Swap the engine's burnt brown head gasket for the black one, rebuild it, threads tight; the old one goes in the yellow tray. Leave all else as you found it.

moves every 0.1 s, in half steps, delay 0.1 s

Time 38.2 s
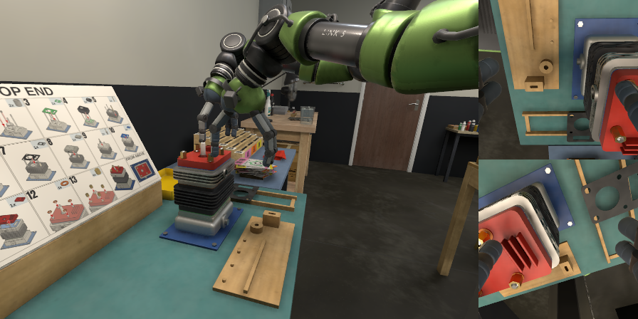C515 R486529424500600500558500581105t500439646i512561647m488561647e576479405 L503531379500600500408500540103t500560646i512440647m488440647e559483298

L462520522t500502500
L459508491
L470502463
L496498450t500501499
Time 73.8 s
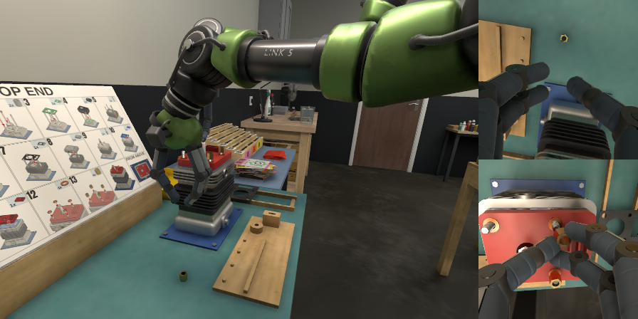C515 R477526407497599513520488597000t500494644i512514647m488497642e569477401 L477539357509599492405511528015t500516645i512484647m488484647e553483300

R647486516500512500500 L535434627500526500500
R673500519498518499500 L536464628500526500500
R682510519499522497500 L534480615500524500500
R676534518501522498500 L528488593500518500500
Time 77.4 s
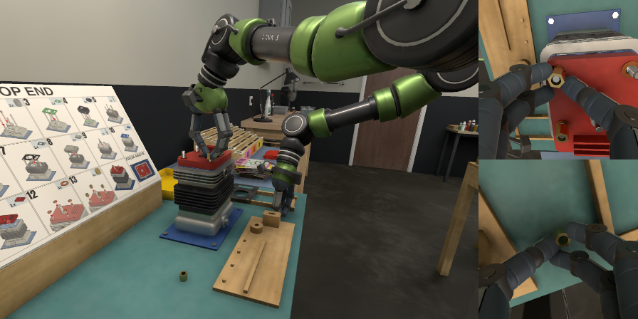C515 R533582413502599512554489584000t500492645i512515648m488498642e611483390 L485533388507599490412511546006t500511646i512485647m488491647e546479315

R501498498t500498499i500503500m500503500 L498494499500456500500t500495497i500507497m500504498
R501494498t500497500i500503500m500504500 L497494496500440500500t500483491i500516494m500511494
R501488498t500495501i500503499m500511503 L497496496500432500500t500473484i500523489m500518489
R503478499t500494501i500501499m500512503 L497496496500428500500t500473483i500526487m500518489
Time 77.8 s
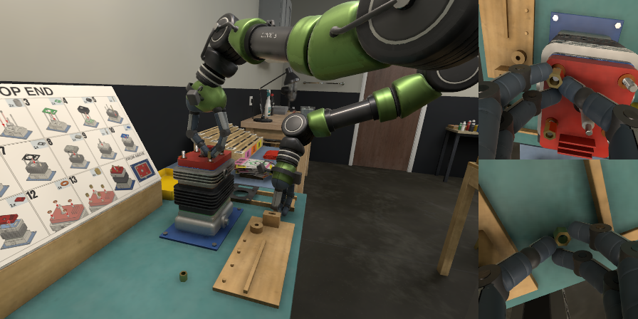C515 R533581413502599512554489584006t500488644i512518648m488503643e611483390 L484532388510599493403511519000t500507643i512486647m488500643e544478317

R501462498i500498499m500511503 L497496496500426500500t500475485i500527487m500514492
R501436498m500507502 L500496496500426500500t500477486m500512493
R499408497m500505502 L500494496500430500500i500528486
R495376497500506500500t500499500 L500492496500450500500
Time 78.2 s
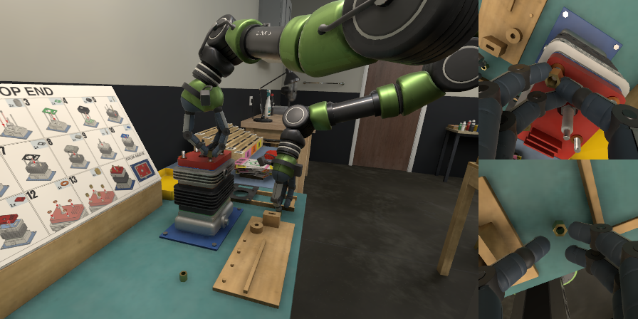C515 R532572413502599512554489584015t500484645i512517647m488514646e615483389 L483532388512599498403512478000t500506643i512486647m488502642e542477321

R490350497500512500500i500499500 L502488497
R481332494500518500500 L503478499
R469328490500520500500 L502470492
R440342480500522500500 L500476463
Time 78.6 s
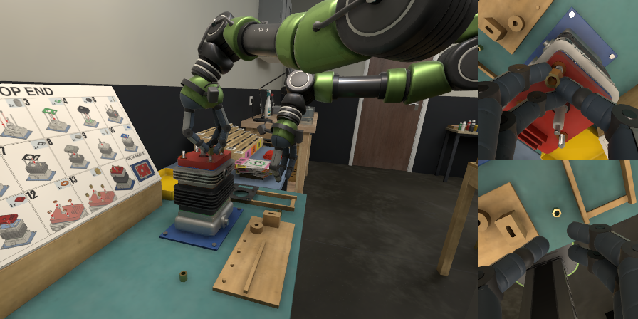C515 R529547412502599512560489579016t500483645i512516647m488516647e619482387 L484529388512599499406511467000t500506643i512486647m488502642e541476322

R406366471500522500500 L498490426500504500500
R375406462499522497500 L496518388500514500500
R358442455499520497500 L495548369500526500500
R361468454500520500500 L496594383500534500500
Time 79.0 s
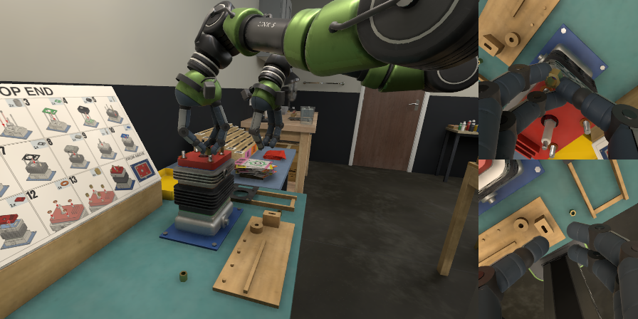C515 R515530408504599512568489572016t500483645i512516647m488516647e610483392 L483529376512599499405511471000t500506643i512486647m488502642e544479316

R376480460499520502500 L499630412500538500500
R401488468 L502654446500540500500t500478487i500529485
R426492477 L503660470499540502500
R455496486 L504648484499540502500
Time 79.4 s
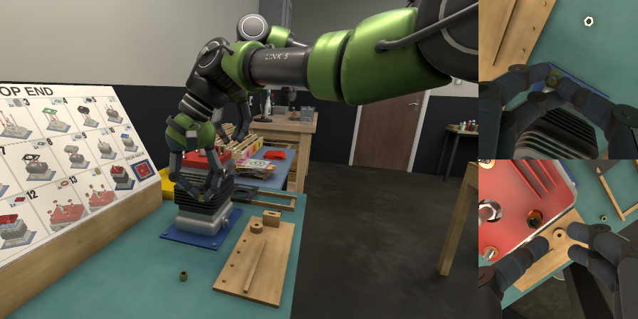C515 R493527402506599511575488565016t500483645i512516647m488516647e588482396 L482554362512599495401512495000t500506643i512486647m488502642e551482303

L505630491501538503500
R492498498 L503602495502528501500
L504578497502516501500
L503548499
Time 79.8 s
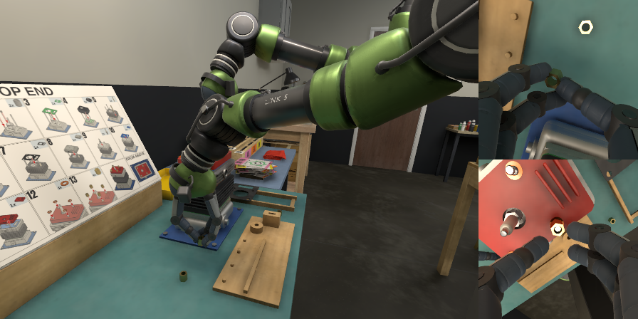C515 R490527401505599511575489565016t500483645i512516647m488516647e585482396 L482573360511599493401512512000t500506643i512486647m488502642e549482305

hold
hold
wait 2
L501498498t500479488i500530484
hold
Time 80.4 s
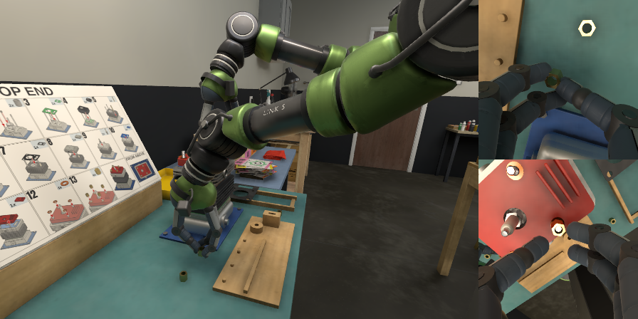C515 R490527401505599511575489565016t500483645i512516647m488516647e586482396 L482576360511599493401511513000t500506643i512486647m488502642e548482306

R503500499
R504500500 L500498500
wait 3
R501510498 L501514498
R501522498 L501528498
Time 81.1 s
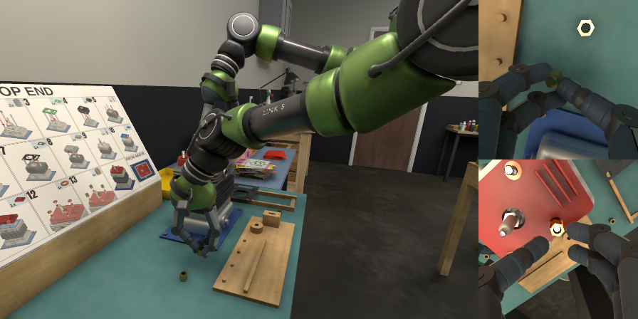C515 R490527401505599511575489565016t500483645i512516647m488516647e586482396 L482576361511599493401511513000t500506643i512486647m488502642e548481306

R501528498 L501532498
R502526501 L503528499
R503520499 L503518499
R503514499502502501500t500503500i500496500m500496500 L503512499t500484492i500524488m500509495
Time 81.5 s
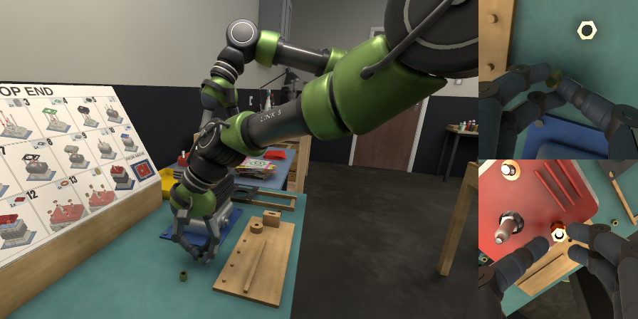C515 R490531401505599511575489565016t500483645i512516647m488516647e586482396 L482581360511599493401512513000t500506643i512486647m488502642e546481308

R501508498t500504500i500495500m500495500 Lt500494498i500509497m500503499
R503504499500500500500t500504500i500495500m500495500 Lt500501500i500499500m500499500
R501500498500498500500t500504501i500499500m500494500 Lt500502500i500498500m500498500
R501498498500492500500t500504501m500494500 L501498498t500502499i500497499m500497499
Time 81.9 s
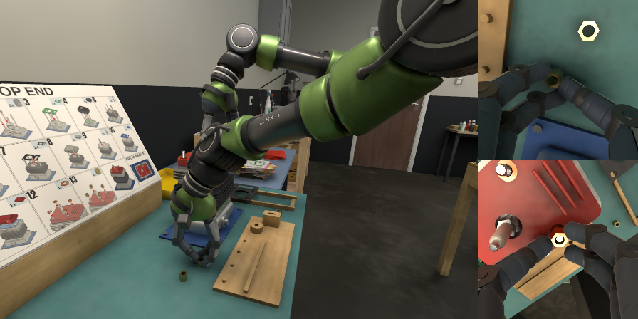C515 R490533401505599511576489564008t500487645i512513647m488511647e586482396 L482582360511599493401511513000t500508644i512484647m488501642e546481308

R503496499500476500500t500500501m500494500 L501494498t500502500i500497500m500497500
R504496500500456500500t500506497i500493498m500496498 L501488498t500502500m500497500
R506496501500440500500t500517491i500484494m500489494 L503476499t500503500i500499500m500493501
R507496499500432500500t500526484i500476489m500482489 L503466499t500506501m500488503
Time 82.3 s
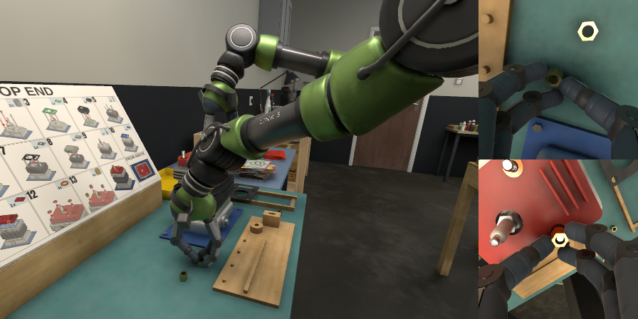C515 R490532401504599512568489572004t500489646i512513647m488505647e586482396 L482581360511599493401511513004t500510643i512481647m488498642e546481308

R506496501500428500500t500527483i500474487m500483490 L502462501t500515502i500492500m500479504
R508496502500428500500t500525485i500472486 L503462499t500522502i500483500m500474504
R508496502500426500500t500523486i500472485 L503462499t500527501i500476500m500471502
R507494504500430500500 L502458501t500528500i500473499m500470500
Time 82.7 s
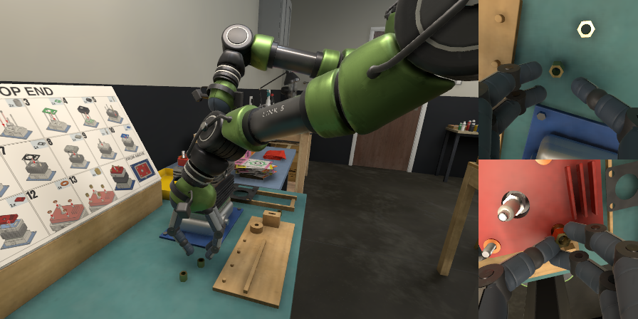C515 R491532402498599513530488595000t500493643i512513647m488497642e582481397 L482575360511599493401511513040t500529646i512470647m488474647e549482305

R505492503498450499500 L502454501500502500500t500528500i500473499m500471500
R503488502 L502450501t500528500i500473500m500471500
R503478499501490498500 L502446501502502501500t500523500i500481501m500476500
R508470502 L501440503501502503500t500515499i500485499m500484499
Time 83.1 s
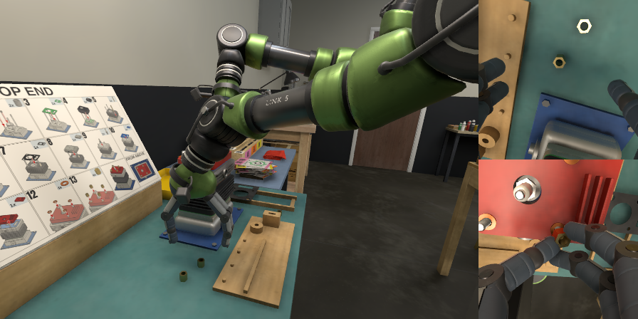C515 R491531402495599511503489599000t500493643i512513647m488497642e580481398 L482568361511599493402511513111t500564646i512436648m488437648e551482303

R532474513 L503438504501504503500m500493499
R560486529500502500500 L503434504501504503500
R594502545500512500500 L502432505501504503500t500501500
R615516557500524500500t500522487i500471484 L502432505501504503500
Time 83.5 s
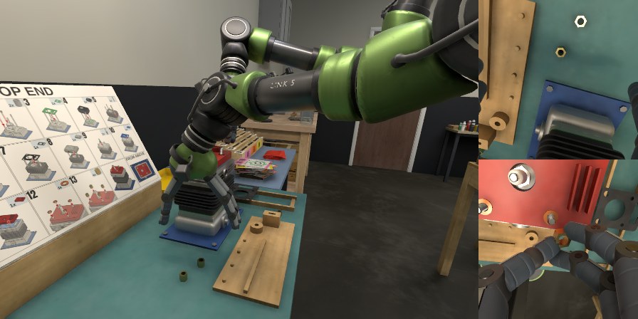C515 R497527405495599512503488599000t500493643i512513647m488497642e586482398 L482558361509599494402510515126t500575645i512426647m488426647e553483300

R622544561500532500500 L503432506503506504500
R613576556500536500500 L502434508
R587612542500538500500 L502434508503506502500
R558636528500538500500 L500434509502504501500
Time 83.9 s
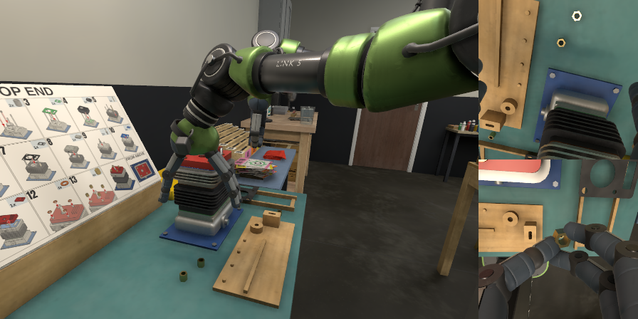C515 R516536415497599512520489597000t500493643i512513647m488497642e603484394 L482547363507600495402508518126t500575645i512426647m488426647e555483299

R535646515503540499500 L499434513502504501500
R520644509503538499500 L498436520501504503500
R513628505502538501500 L499440527501504503500
R510610503502536501500 L500444532501504503500
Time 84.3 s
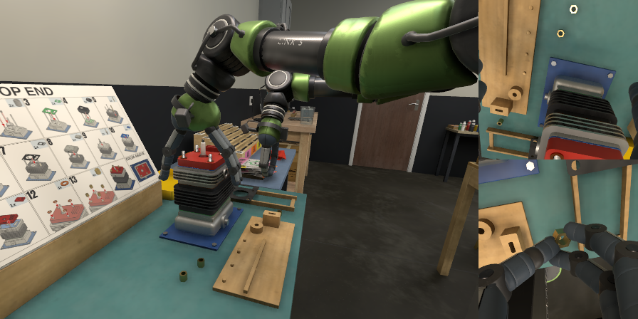C515 R522559417501599512541488590000t500493643i512513647m488497642e606484393 L482536365506600496402506521126t500575645i512426647m488426647e554483300

R506588501502526501500 L500450541503504502500
R505568498 L501458548503506502500
R503542499t500522488i500470483 L499468555
L499478559501504503500
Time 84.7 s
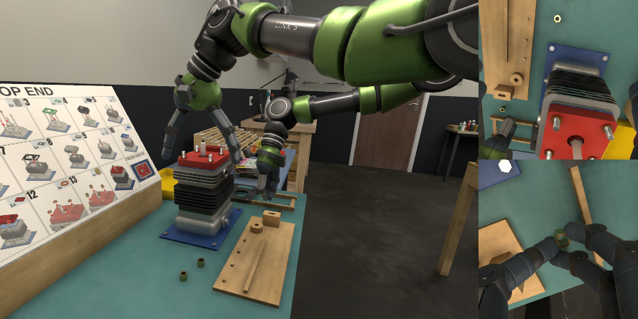C515 R523574418503599513553488584000t500493643i512513647m488497642e604484394 L481528372504600497403505523126t500575645i512426647m488426647e551482305

R501506498 L499484559503504504500
L500488557503504504500
L499490555503506504500
L499494552
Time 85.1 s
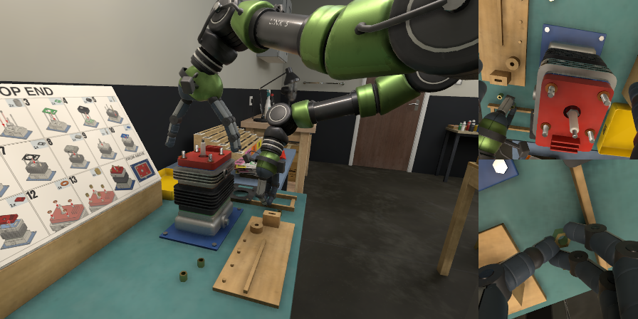C515 R522576418502599513554488584000t500493643i512513647m488497642e603484394 L481526382502600498403503526126t500575645i512426647m488426647e548481311

L499494547503504502500
L500494546503504502500
L500496541503504502500
L500496537503506504500
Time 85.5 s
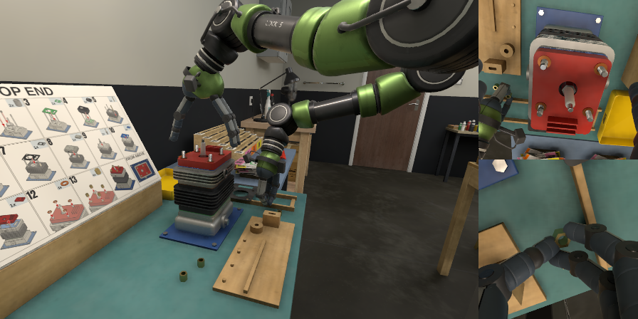C515 R523576418502599513554488584000t500493643i512513647m488497642e604484394 L481525390501600499404502528126t500575645i512426647m488426647e546479315

L500496532
L500496530
L499494527
L500496525
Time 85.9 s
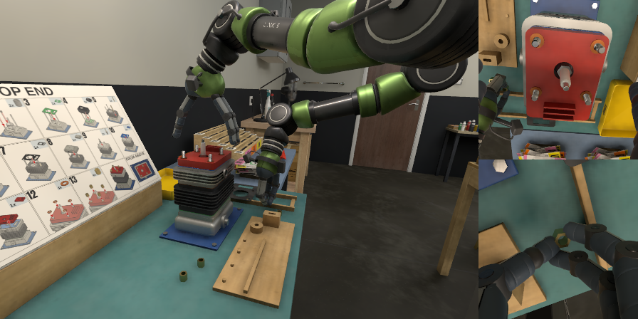C515 R523576418502599513554488584000t500493643i512513647m488497642e604484394 L480524396500600500405500530126t500575645i512426647m488426647e544478319

Rt500521488i500469482 L500496521
L501496519
hold
hold
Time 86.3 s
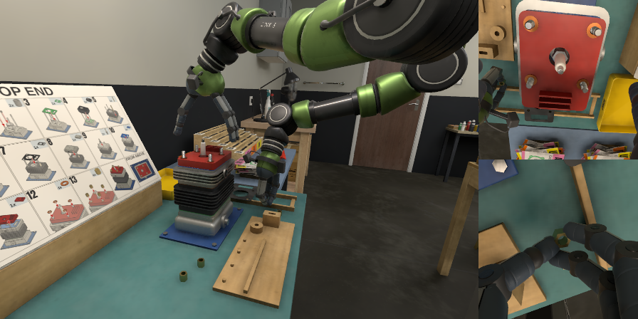C515 R522576418502599513554488584000t500493643i512513647m488497642e604484394 L480524400500600500405500530126t500575645i512426647m488426647e543476322

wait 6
R499498497
Rt500521489
hold
hold
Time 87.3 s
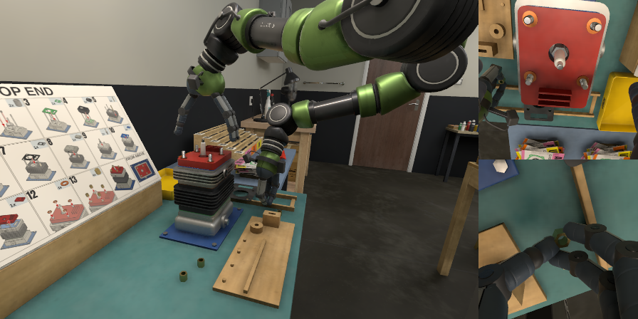C515 R522576418502599513554488584000t500492643i512513647m488497642e603484394 L480524401500600500405500530126t500575645i512426647m488426647e543476322

R501516498499500502500t500525485i500466478m500485490 L501536498
R503530499t500530481i500463475m500482488 L501574498
R503534499t500531480i500462475 L501602498
R501528498m500483488 L501604498
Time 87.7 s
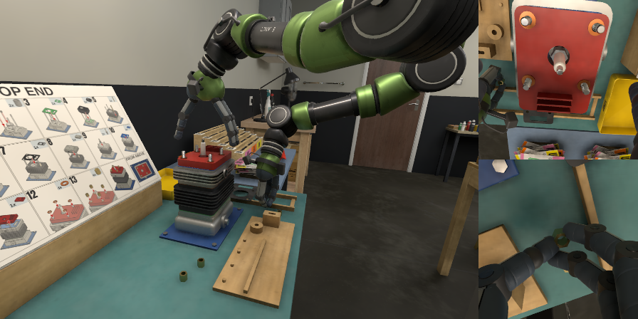C515 R522579418502599512554489584000t500493643i512512646m488495641e602484394 L480531401500600500405500530126t500575645i512426647m488426647e543476322

R501518498i500462474 L501588498
R501512498t500524486i500470482m500487491 L502568497t500496500i500504500m500504500
R501506498t500508496i500489495m500495497 L504542497t500488500i500512500m500512500
Rt500499500i500501500m500501500 L502524497t500488500i500512500m500512500
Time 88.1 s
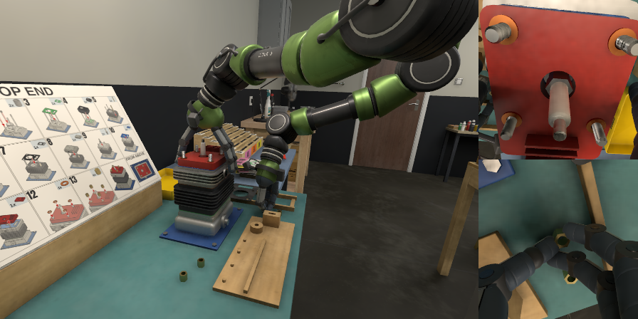C515 R522582418502599512554489584000t500493643i512513646m488495641e601484395 L480544401500600500405500530126t500574646i512427647m488427647e542476323

Rt500498500i500501500m500502500 Lt500489500i500511500m500511500
R501498498t500497500i500502500m500502500 Lt500497501i500501501m500501501
R501496498t500496500i500502499m500503499 Lt500479503i500515503m500515503
R501490498t500495501i500503499m500512502 Lt500460501i500530502m500531502
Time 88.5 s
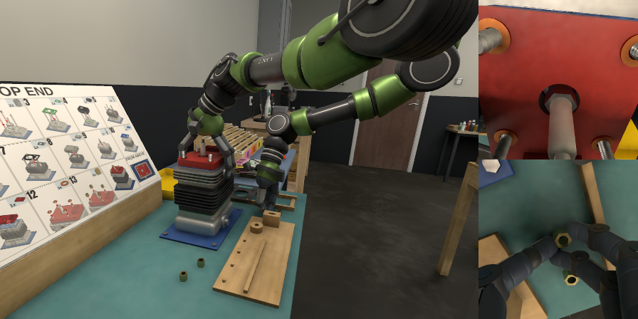C515 R522582418501599512554489584000t500490643i512516647m488498642e601484395 L480547401500600500405500530110t500564646i512437647m488437647e542476323

R501478498t500495502i500502500m500514504 Lt500450496i500540500m500540500
R499462502500498500500t500494501i500502500m500515504 L504502497m500541500
R496444516497494501500t500486501i500510500m500519503 Lt500451494i500543498m500543498
R490428531493488501500t500482501i500515500m500521502 Li500544498m500544498
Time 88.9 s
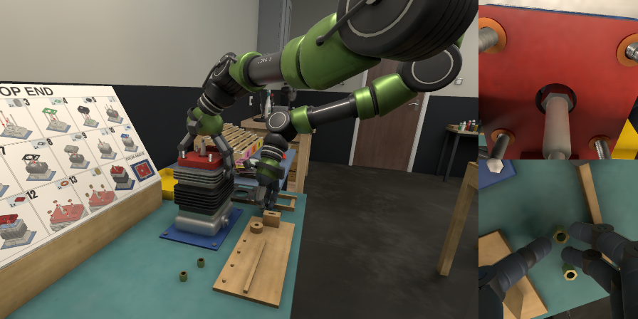C515 R522578418501599512553489584016t500483645i512519647m488513645e602484394 L480547401500600500405500530106t500560646i512437647m488437647e542476323

R486410545490484501500
R484398553490480501500t500492500i500507500m500510500
R486394550489480499500
R492398544489480499500
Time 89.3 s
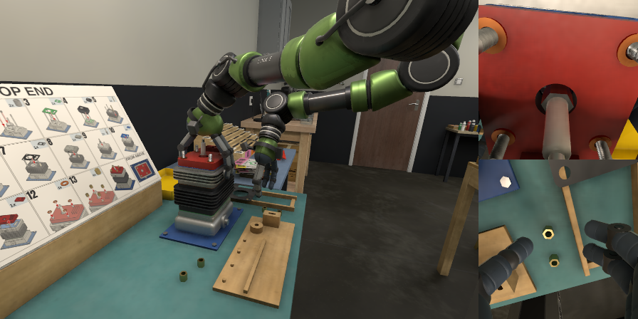C515 R520564425499600507545494589048t500467646i512532647m488532647e600484396 L480547401500600500405500530105t500560645i512438647m488438647e542476323

R496410532489480499500
R499426522491482500500
R500452512494486499500
hold
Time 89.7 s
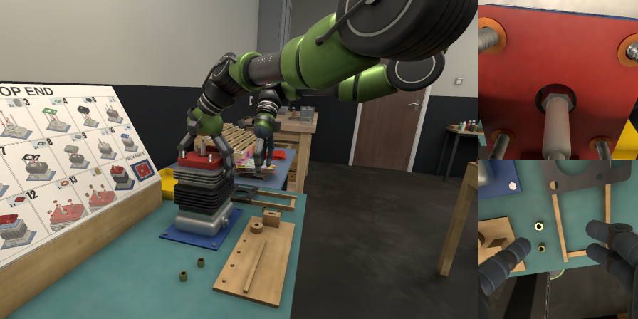C515 R519550430499600501535499594050t500466646i512533647m488533646e597483398 L480547401500600500405500530105t500560645i512438647m488438647e542476323

hold
hold
hold
Rt500499500i500501500
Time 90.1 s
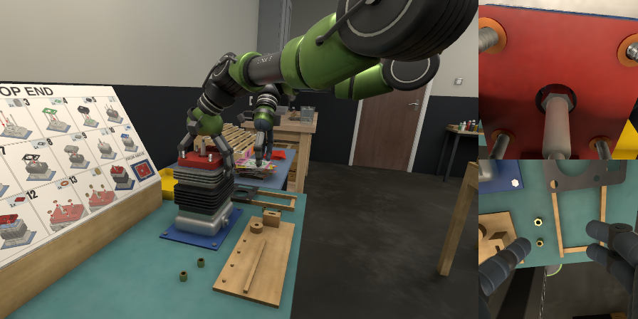C515 R519548431500600500533500594050t500466646i512533647m488533646e596483399 L480547401500600500405500530105t500560645i512438647m488438647e542476323

Rt500489502i500511502m500511502
Rt500466500i500534500m500534500
Rt500445489i500550492m500552491
Rt500447481i500556480m500552483
Rt500463481i500539481m500538481
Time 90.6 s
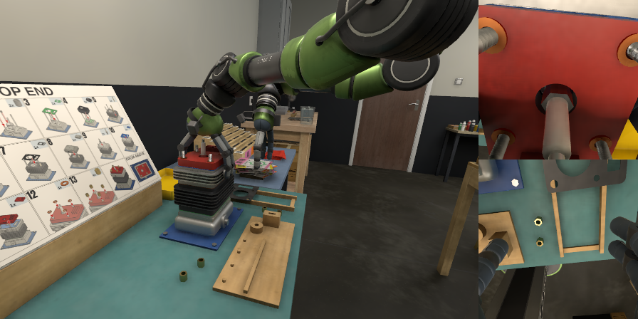C515 R519548431500600500533500594126t500423643i512573645m488574645e596483399 L480547401500600500405500530105t500560645i512438647m488438647e542476323

hold
hold
hold
Rt500505503i500496503m500495503 L501498498
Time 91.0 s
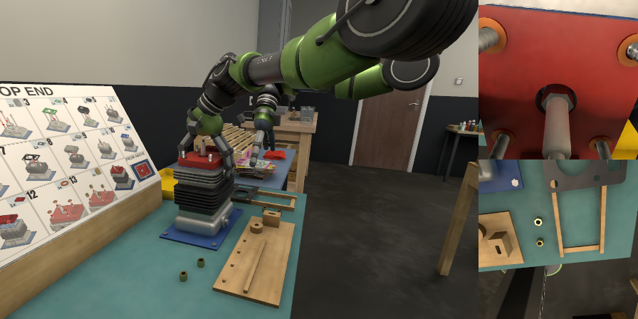C515 R519548431500600500533500594126t500397627i512602629m488600630e596483399 L480547401500600500405500530105t500560645i512438647m488438647e542476323

Rt500513509i500487508m500487508 L500494500
Rm500487509 L500490500
Rt500510507i500489507m500489508 L500484500
Rt500508505i500490506 L500476500
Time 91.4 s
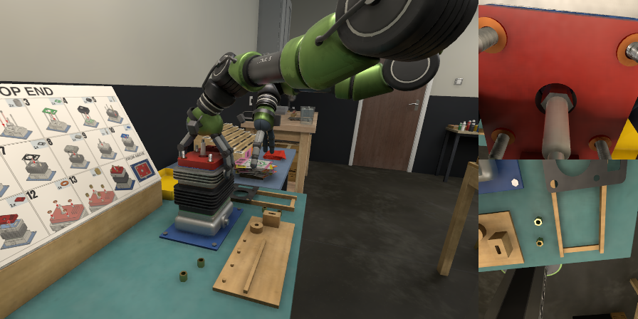C515 R519548431500600500533500594126t500409636i512590637m488587639e596483399 L480547401500600499405500530105t500560645i512438647m488438647e542476323

Rt500507504i500494504m500493504 L500468500
Rt500506504i500495504m500494504 L500454500
Ri500496503 L501444498
Rt500503502i500495503m500497501 L501426498
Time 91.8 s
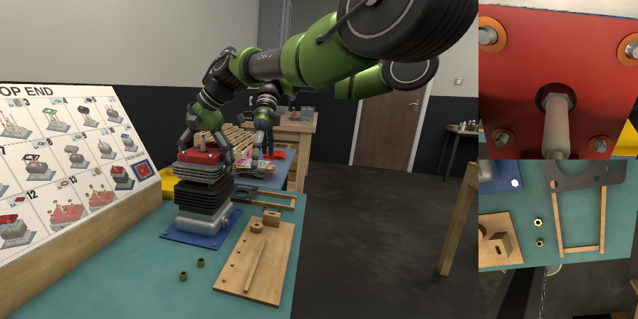C515 R519548431500600500533500594126t500416640i512583641m488581643e596483399 L480543401500600500405500530105t500560645i512438647m488438647e542476323

Rm500497501 L501420498
Rt500507503i500493503m500494502 L501416498
Rt500501501i500498501m500499501 L501418498
Rt500505502i500495502m500496502 L501422498
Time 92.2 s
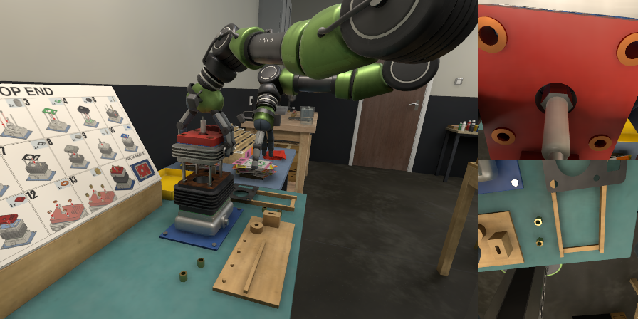C515 R519548431500600500533500594126t500421643i512577645m488576645e596483399 L480531401500600500405500530105t500560645i512438647m488438647e543476322

Rt500499500i500502499m500503499 L502424497
L500422488
R499494497t500498499 L496422475
R482468495 L489434446
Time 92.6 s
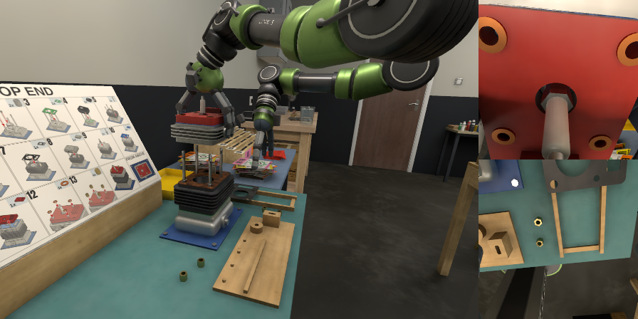C515 R519548431500600500533500594126t500421643i512578644m488578645e596483399 L479519400500600500405500530105t500560645i512438647m488438647e543476322

R461436492 L483448415
R438408488 L478464392
R423394482500498500500 L475474381
R413400463 L473478380
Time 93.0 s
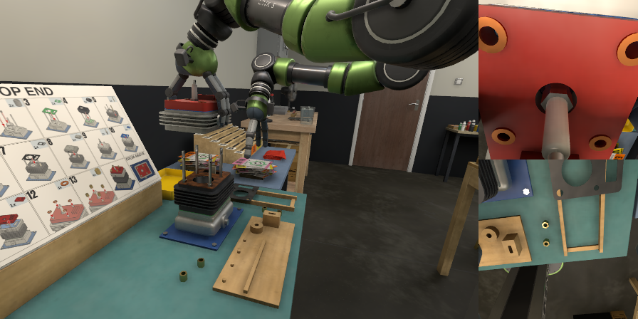C515 R510536430500600500533500594126t500420643i512578644m488579644e590482402 L476513385500600500405500530105t500560645i512438647m488438647e545479313

R407414441 L473480380
R404442417 L475480381
R408468398500498500500 L477482382
R411496389 L479482390
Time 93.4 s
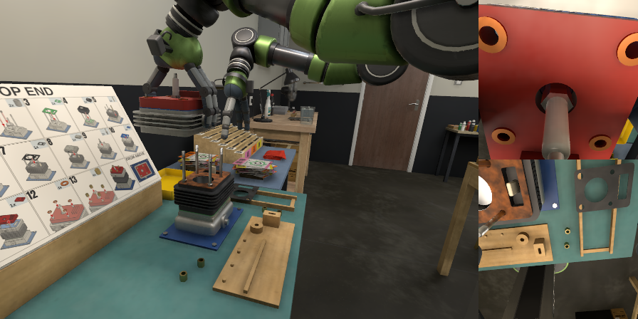C515 R494525419500600500532499595126t500420643i512578644m488579644e579480403 L471511365500600500405500530105t500560645i512438647m488438647e549482304

R417518390 L480482400
R435546411499498502500 L484484418
R457568437 L488486436
R478576465 L494488462
